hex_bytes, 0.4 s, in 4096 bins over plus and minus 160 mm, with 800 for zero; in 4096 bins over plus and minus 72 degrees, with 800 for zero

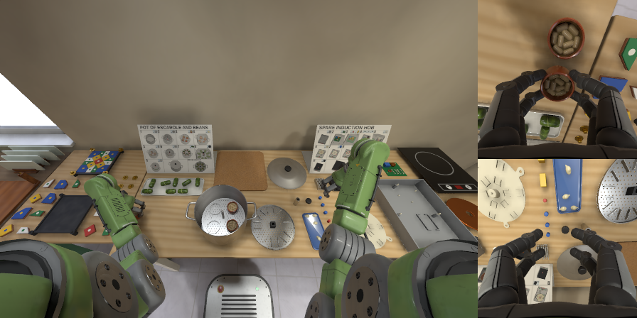R 412 620 343, 0 100 0, -100 0 0, 43, tips 18 -30 146, 18 30 146, -18 30 146, -18 -30 146. L -512 768 308, 0 100 0, -99 0 -15, 34, tips 19 25 146, 18 -25 146, -18 -26 146, -18 27 146. Base. Head 0 49. Camera 821, 0 76 65, 100 0 0

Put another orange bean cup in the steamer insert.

800800800800800800A778008008008008008008008008008008008008047FF708800800800D95800800800800800800800800800800800800800800800800800
